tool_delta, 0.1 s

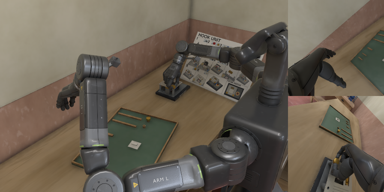R 150 779 1259, 1 100 -1, -65 0 -76, 8, tips 17 30 106, 18 63 107, 6 44 72, -10 40 63, -21 39 57. L -209 520 706, 0 100 0, 78 0 -63, 96, tips 15 12 123, 21 -106 124, 4 -106 125, -13 -107 122, -28 -104 102. Base. Camera 845, -1 55 84, 100 1 0

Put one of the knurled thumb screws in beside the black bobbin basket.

R501499499500499557492t501507497i501494497m500500497r500500497l501500498 L500501499 B500500500
